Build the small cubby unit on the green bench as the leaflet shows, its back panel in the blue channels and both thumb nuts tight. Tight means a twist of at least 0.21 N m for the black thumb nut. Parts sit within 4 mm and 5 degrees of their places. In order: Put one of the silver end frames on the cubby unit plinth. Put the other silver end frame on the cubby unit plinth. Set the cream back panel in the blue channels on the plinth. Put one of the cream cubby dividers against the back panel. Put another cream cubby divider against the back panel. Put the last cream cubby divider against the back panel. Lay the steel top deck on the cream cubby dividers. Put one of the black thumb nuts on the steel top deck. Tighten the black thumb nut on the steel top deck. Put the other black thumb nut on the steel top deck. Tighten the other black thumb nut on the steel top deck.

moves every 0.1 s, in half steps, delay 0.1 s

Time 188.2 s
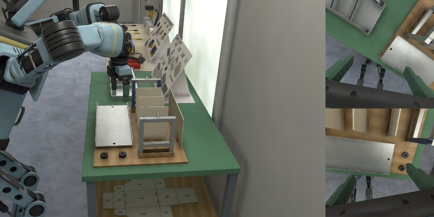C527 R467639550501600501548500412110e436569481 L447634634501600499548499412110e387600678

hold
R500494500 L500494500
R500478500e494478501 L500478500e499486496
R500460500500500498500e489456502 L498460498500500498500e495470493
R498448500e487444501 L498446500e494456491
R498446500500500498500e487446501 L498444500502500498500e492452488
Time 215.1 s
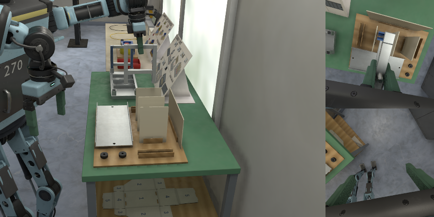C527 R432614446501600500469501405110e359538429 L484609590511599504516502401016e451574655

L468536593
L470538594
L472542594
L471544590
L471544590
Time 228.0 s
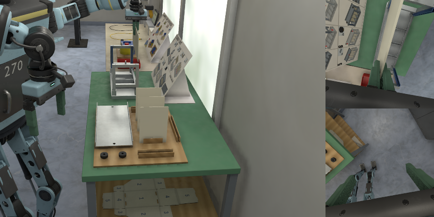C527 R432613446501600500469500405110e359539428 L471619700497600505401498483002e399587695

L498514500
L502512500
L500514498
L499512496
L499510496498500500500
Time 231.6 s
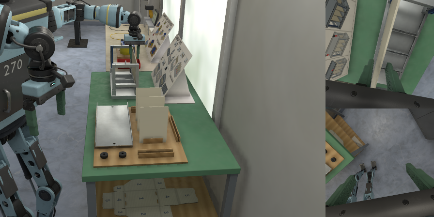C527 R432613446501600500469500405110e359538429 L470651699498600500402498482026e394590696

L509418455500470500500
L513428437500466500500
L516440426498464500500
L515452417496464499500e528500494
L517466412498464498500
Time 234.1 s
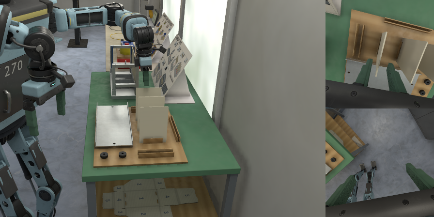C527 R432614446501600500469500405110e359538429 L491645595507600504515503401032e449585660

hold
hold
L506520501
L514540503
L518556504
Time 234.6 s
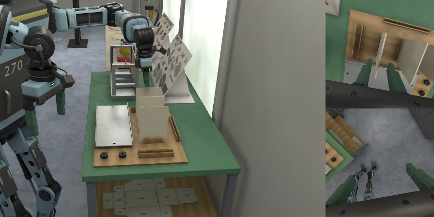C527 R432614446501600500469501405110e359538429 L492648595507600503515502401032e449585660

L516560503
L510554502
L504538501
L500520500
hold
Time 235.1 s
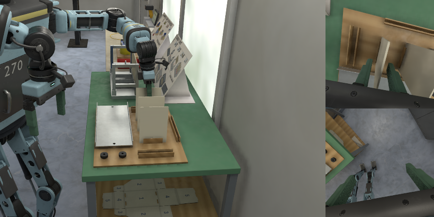C527 R432613446501600500469500405110e359538429 L494661596507600503515502401032e450591658

hold
L500500500500500500468
hold
hold
hold
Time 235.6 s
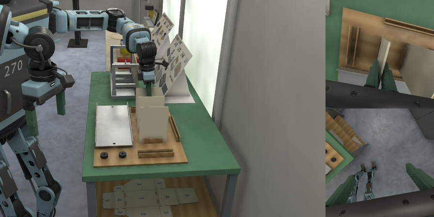C527 R432614446501600500469500405110e359538429 L494662596507600503515502401003e450591658

hold
hold
L500476500
L500450502
L496434507e494468511
L490430518
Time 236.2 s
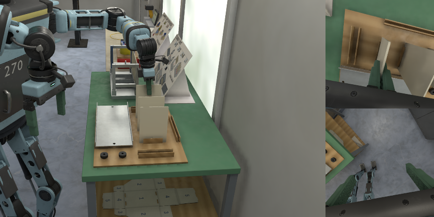C527 R432613446501600500469500405110e359538429 L495656596507600503515502401002e450589659

L482424537
L472420555
L466426566
L462430572
L460434573
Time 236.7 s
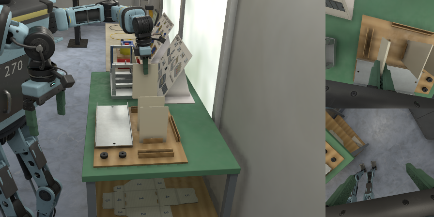C527 R432613446501600500469501405110e359539428 L489636608508600503515501401002e441582670

L460438575
L459440579
L458444581502498500500
L456448583
L454450584
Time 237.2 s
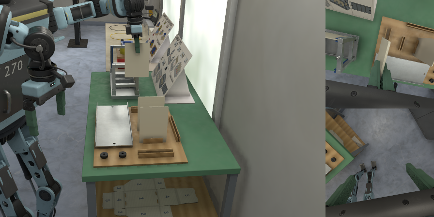C527 R432614446501600500469501405110e359539428 L478619629507600503515501401002e424582684

L454456584
L451464588
L450476592
L452488594
L456506595
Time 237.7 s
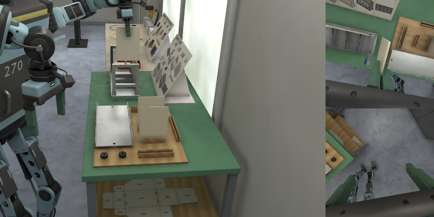C527 R432614446501600500469501405110e359539428 L465608652507600502515501401002e405586693

L460524594
L467540591e414506511
L472552586500498502500e415484507
L478560585e422474502
L484564585e439482499
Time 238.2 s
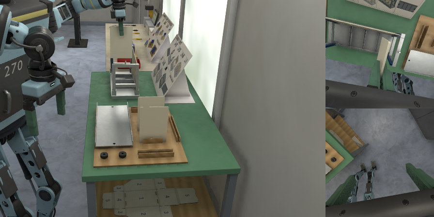C527 R432613446501600500469501405110e359538428 L455616678506600501516500401002e382589697

L487566581e458498497
L489564581
L491566584
L491562584
L491560582
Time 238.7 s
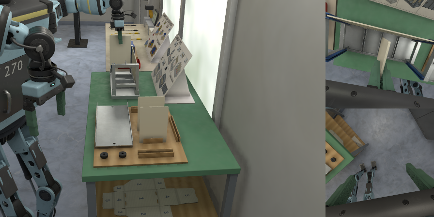C527 R432614446501600500469501405110e359539429 L451634701506600500516500401002e371587696

L494556578e504512501
L495544562
L499528543502500498500
L499514522
hold
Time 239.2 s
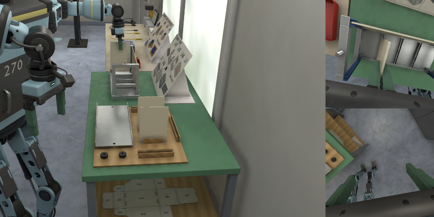C527 R432613446501600500469500405110e359538429 L449647719506600501516500401002e372589697

hold
hold
hold
L506508493
L511516488
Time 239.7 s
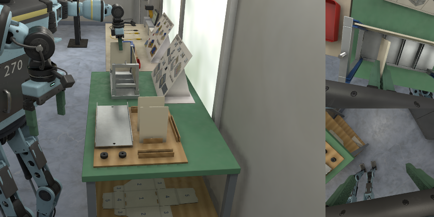C527 R432613446501600500469500405110e359538429 L449648720506600501516500401002e372589697

L511520488
L508520489
L506518493
L504516499
L504516501
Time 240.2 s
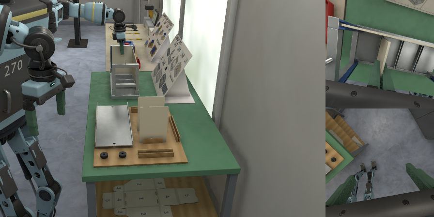C527 R432614446501600500469500405110e359538429 L452653717506600501516500401002e374589697

L502518500
L502522500
L502522500
L500512500
hold
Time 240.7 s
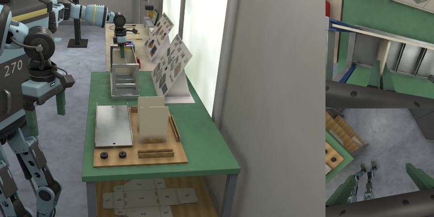C527 R432614446501600500469500405110e359538429 L452658717506600501516500401002e375590697

hold
L500502500
hold
L500502500500500500510
L500502500498500500506
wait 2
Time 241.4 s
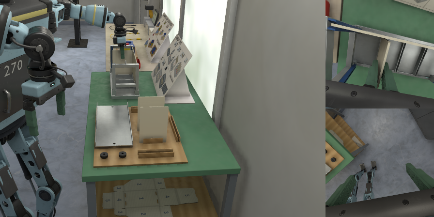C527 R432614446501600500469500405110e359538429 L452659717506600501516500401006e375590697

L500486500
L500462500e494502499
L500440500500500500520e492500498
L500428500e494494499
L502428490e498490502
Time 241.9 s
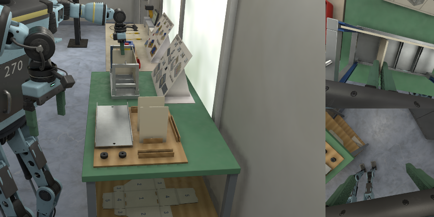C527 R432614446501600500469500405110e359539428 L452651717507600500516499401006e374590697

L507436475e504492501
L516444452e508494502
L524454425e514496501
L530462406e522496501
L530480398e531498500
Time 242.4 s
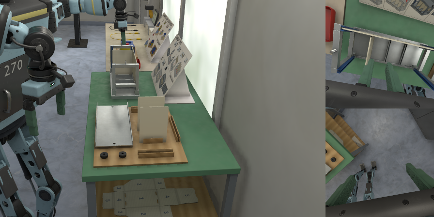C527 R432613446501600500469500405110e359538429 L455634707507600501516500401026e375588697

L530490396e533498501
L530498396e539498500
L530508394
L530510394
L530510394500502500503
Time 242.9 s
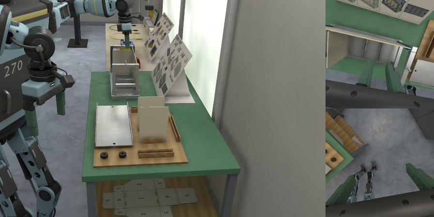C527 R432614446501600500469500405110e359539428 L463632679506600502516501401026e386587697

L530514396
L530516396
L530518396
L530518396498500500504
L530516396
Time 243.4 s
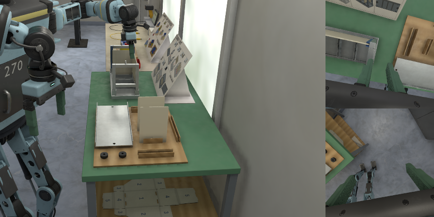C527 R432613446501600500469500405110e359538429 L471636650506600503516502401029e405586693

L530516398
L530516396e585500455
L532516396
L534514397
L530518396500502500500
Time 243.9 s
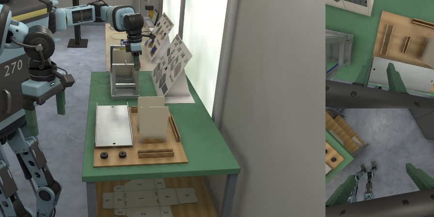C527 R432613446501600500469500405110e359538429 L480640621507600503516502401033e429587681

L532512396
L532510396e571502423
L532510396e564500417
L532508398e557504414
L531506400e549502412
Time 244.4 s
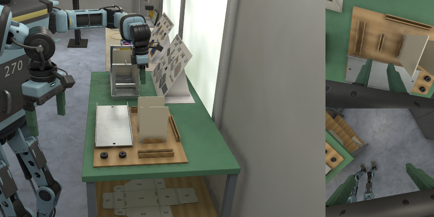C527 R432614446501600500469500405110e359539429 L488644593507600504515503401033e449589659

L526510414
L522504435
L512502462
L505502487
hold
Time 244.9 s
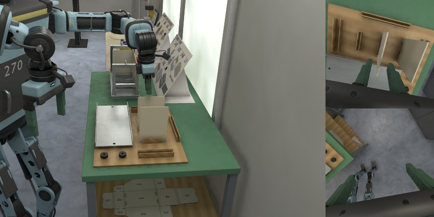C527 R432614445501600500469500405110e359538429 L494645572508600504515503401033e458590640

L500500500
hold
hold
hold
L507518504
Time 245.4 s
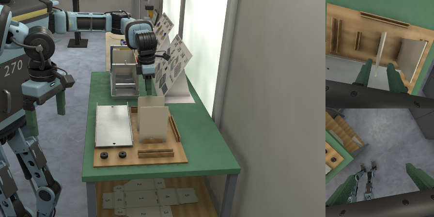C527 R432614446501600500469500405110e359538429 L495645572508600503515502401033e459590640

L513538505
L516556503
L516560501
L510554502
L504538501500500500500
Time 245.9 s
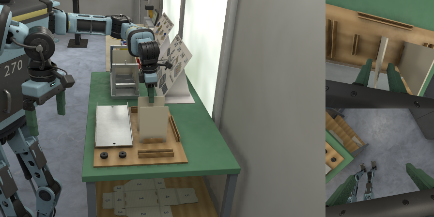C527 R432614446501600500469500405110e359538429 L498656572507600504515502401033e459595639

L500520500
hold
hold
L500500500500500500467
hold
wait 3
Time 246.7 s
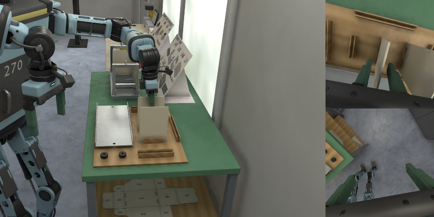C527 R432614446501600500469500405110e359538429 L498662572507600504515502401033e458598638

hold
hold
hold
hold
hold
L500478500e502482502
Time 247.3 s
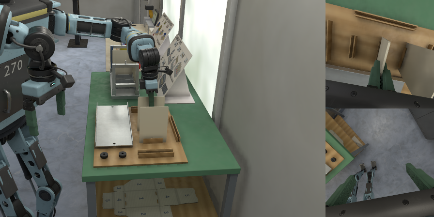C527 R432614446501600500469500405110e359538429 L498662572507600504515502401002e458598638

L500454502
L498438508
L492436517
L484432538
L477432559
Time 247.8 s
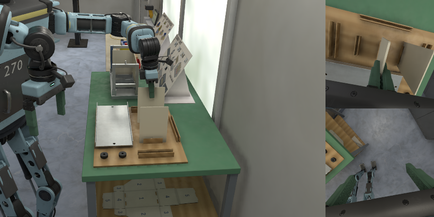C527 R432613446501600500469501405110e359538429 L497650574508600503515502401002e458592641

L473436572
L469438577
L465444579
L465446580e453476568
L464448584
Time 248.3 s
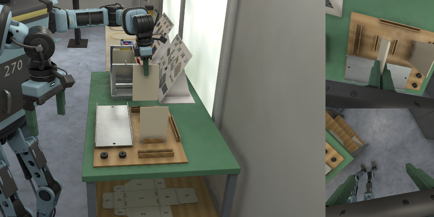C527 R432613446501600500469501405110e359538429 L490632593508600503515502401002e449585659

L464450584
L463454586
L463456588
L463458588
L461460588
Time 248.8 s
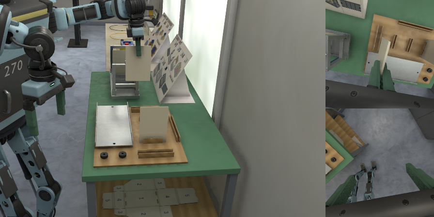C527 R432614446501600500469501405110e359538429 L480619617507600503515502401002e433582677

L461464588500498500500
L459466589
L458472591
L458476593
L458484593
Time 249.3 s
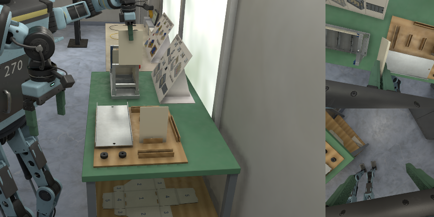C527 R432614446501600500469501405110e359538429 L469609642507600502515501401002e414584690

L458492593
L458508593e427522517
L462524592e417518515
L468542585e414498511
L471554580e411478506
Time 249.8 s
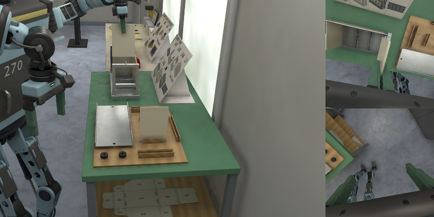C527 R432614446501600500469501405110e359538429 L458609667507600501515500401002e392588696

L479566573
L486576567
L491582562500498500500
L494584560
L496580556
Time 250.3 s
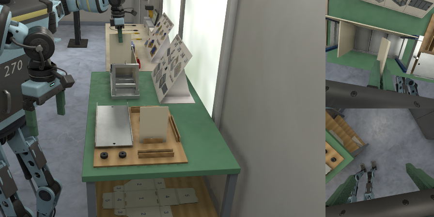C527 R432614446501600500469501405110e359538429 L453629687506600501516500401002e374585697

L499576553e490508500
L499560543e498510500
L500540531e500506500
L501520516502500500500
L501504504
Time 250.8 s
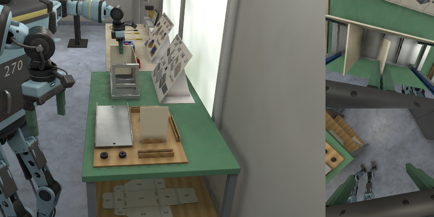C527 R432614446501600500469500405110e359539429 L452647700506600501516500401002e372587697

hold
hold
hold
L505508495
L508516489
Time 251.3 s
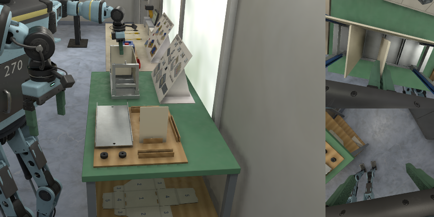C527 R432614446501600500469500405110e359538429 L452648700506600501516500401002e372587697

L511520488
L510520490
L508518493
L502516498
L502516500
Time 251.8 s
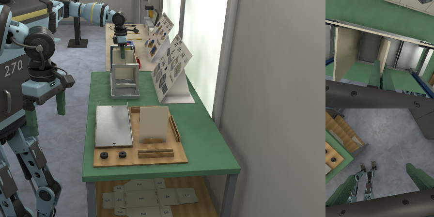C527 R432614446501600500469500405110e359538429 L455653698506600501516500401002e375587697

L502518500
L502520500
L502522500
hold
L500504500
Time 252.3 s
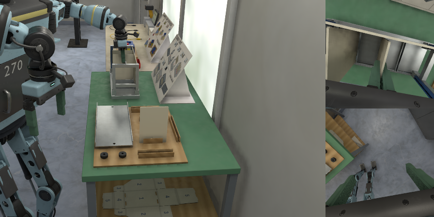C527 R432614446501600500469500405110e359538429 L455658698506600501516500401002e376587697

hold
hold
L500500500500498500510
L500500500500498500506
L500496500500500500500
L500476500
